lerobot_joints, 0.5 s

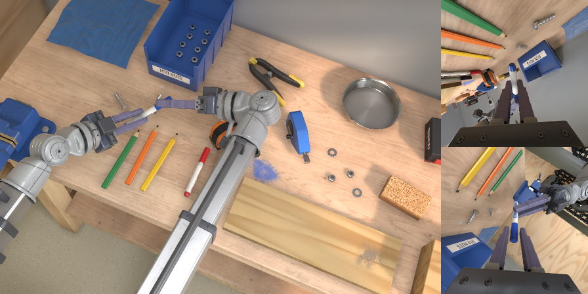R joints 7 162 171 70 -104 -35, 748 -31 148, -13 94 -32, -54 21 82, 23. L joints -7 31 41 36 -34 -63, 708 16 119, 79 -42 -45, 58 75 32, 12. Torso joints 617. Camera 216 -317 1162, 42 11 -90, 36 -93 5
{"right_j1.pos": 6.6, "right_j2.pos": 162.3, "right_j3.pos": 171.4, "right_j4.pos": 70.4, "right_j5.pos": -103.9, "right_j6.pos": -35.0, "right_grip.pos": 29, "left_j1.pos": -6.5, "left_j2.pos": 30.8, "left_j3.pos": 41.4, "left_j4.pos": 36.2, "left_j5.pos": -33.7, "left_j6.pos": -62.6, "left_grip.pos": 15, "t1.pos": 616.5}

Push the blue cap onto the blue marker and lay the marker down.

{"right_j1.pos": 7.2, "right_j2.pos": 166.1, "right_j3.pos": 175.2, "right_j4.pos": 71.5, "right_j5.pos": -104.8, "right_j6.pos": -34.5, "right_grip.pos": 50, "left_j1.pos": -6.3, "left_j2.pos": 27.6, "left_j3.pos": 38.3, "left_j4.pos": 34.5, "left_j5.pos": -34.2, "left_j6.pos": -61.2, "left_grip.pos": 1, "t1.pos": 616.5}
